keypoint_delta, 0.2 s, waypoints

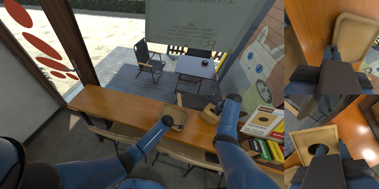R 582 722 459, 15 98 13, 69 0 -72, 41. L 192 779 399, 21 91 35, 45 -41 79, 9. Base. Camera 1741, 0 73 68, 100 0 0

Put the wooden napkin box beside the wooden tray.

R499494497506499496493499511 L502498497494503495503496509 B500500500
